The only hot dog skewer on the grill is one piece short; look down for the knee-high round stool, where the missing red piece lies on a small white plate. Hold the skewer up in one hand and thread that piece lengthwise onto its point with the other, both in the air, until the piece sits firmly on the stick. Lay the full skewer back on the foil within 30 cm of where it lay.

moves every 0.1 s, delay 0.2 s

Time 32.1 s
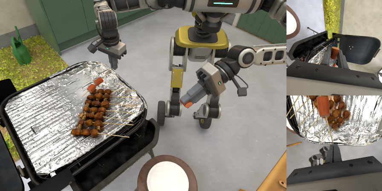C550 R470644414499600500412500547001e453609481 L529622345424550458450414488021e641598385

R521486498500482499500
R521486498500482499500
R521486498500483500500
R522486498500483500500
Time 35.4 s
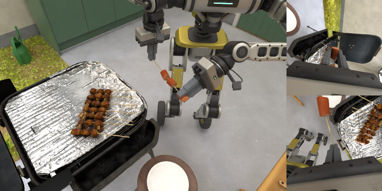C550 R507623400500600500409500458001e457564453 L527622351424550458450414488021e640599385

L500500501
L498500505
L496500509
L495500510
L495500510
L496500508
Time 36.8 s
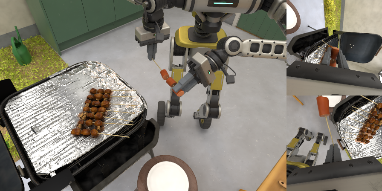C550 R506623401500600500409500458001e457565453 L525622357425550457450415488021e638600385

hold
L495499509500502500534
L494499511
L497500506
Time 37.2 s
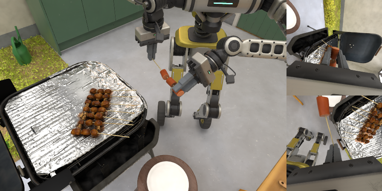C550 R507623401500600500409500458001e457564453 L524622359425550457450414488035e637600385

R500500500 L501500502
R496502501500503500500 L506497503
R492505502500506500500 L512492506
R488508503500509500500 L517489509
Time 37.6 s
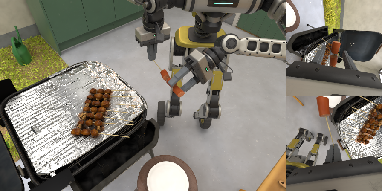C550 R506623401500600500408500460001e456565453 L524622361424550458450414489055e638600385

R485510504500511500500 L519487511
R481512505499514500500 L517488510
R478514506499517500500 L515490509
R477515506500517500500 L513492507
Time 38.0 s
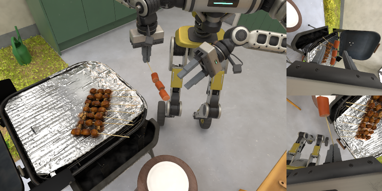C550 R499627402500600500403500476001e453571458 L532616365424550458450414489055e645598386

R477515506500517500500 L510493505
R477514506500518500500 L505496503
R477514506500518500500
R477515506500517500500
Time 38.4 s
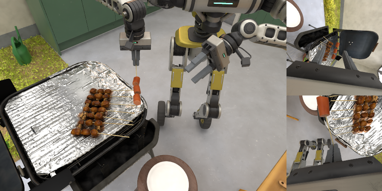C550 R489634405500600500400500504001e450584466 L536613367424550458450414489055e649596386

R476515506500517501500
R476514506500517501500
R477514506500517500500
R477515506500518500500e504522514
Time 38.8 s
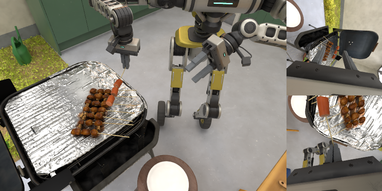C550 R478641408500600500405500530001e450598474 L536613367424550458450414489055e649596386

R477515506500518501500e504517514
R477514506500517501500
R477514506500517500500
R477515506500517500500
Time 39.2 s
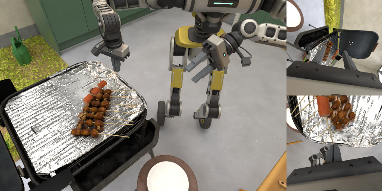C550 R468647411500600500417500555001e452607480 L536613367424550458450414489055e649596386

R477515506500517500500
R477514506500517500500
R477515506500518501500
R477518506500518501500
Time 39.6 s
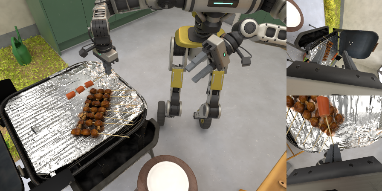C550 R458654414501600500434500575001e455613485 L536613367424550458450414489055e649596386

R479522506500516500500
R485528504500512500500
R491532502500507501500e502503504
R496528501
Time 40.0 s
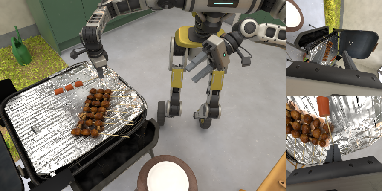C550 R449664416501600500454500589001e457617487 L536613367424550458450414489055e649596386

R499520500
R500514500
R500510500
R500505500
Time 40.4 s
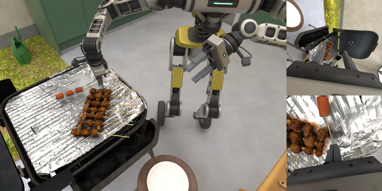C550 R448674417500600501456499590001e457618488 L536613367424550458450414489055e649596386

hold
hold
R500500500500500500516
hold
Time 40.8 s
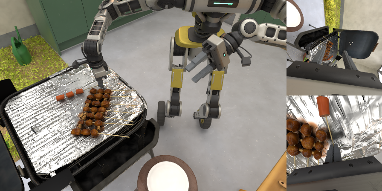C550 R448675417500600500456500590001e458618488 L536613367424550458450414489055e649596386

hold
hold
hold
hold
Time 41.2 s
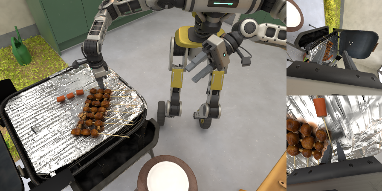C550 R448676417500600500456500590017e458618488 L536613367424550458450414489055e649596386

R500495500
R500487500
R500477500
R500469500
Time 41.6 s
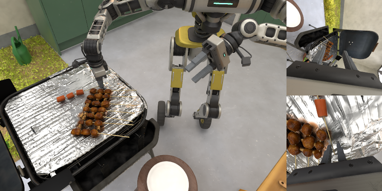C550 R448673417500600500456500590017e457618488 L536613367424550458450414489055e649596386

R500465500500500500539
R500463500
R500464500e495488497
R500468500e493482497
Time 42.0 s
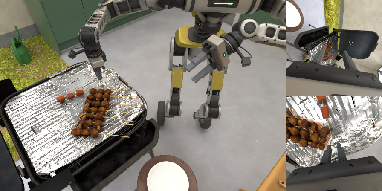C550 R448658417500600500456500590050e457616487 L536613367424550458450414489055e649596386

R500478500e495487497 Le501497500
hold
L500500500
R500500500
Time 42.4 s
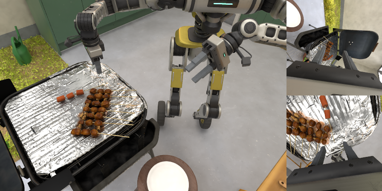C550 R448648417500600500456500590056e455611486 L536613367424550458450414489055e649595386

hold
hold
hold
hold
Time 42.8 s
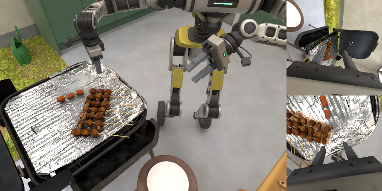C550 R448648417500600500456500590056e455611486 L536614367424550458450414489055e649595386

hold
hold
hold
hold
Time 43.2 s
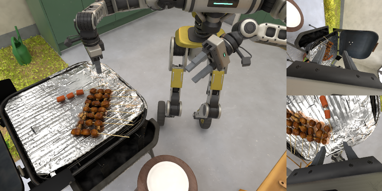C550 R448648417500600500456500590056e455611486 L536614367424550458450414489055e649595386

hold
hold
hold
hold
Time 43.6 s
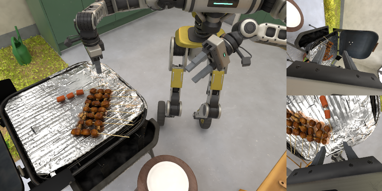C550 R448648417500600500456500590056e455611486 L536614367424550458450414489055e649595386

hold
hold
hold
hold
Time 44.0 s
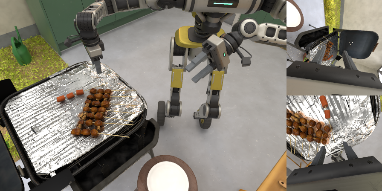C550 R448648417500600500456500590056e455611486 L536614367424550458450414489055e649595386

done
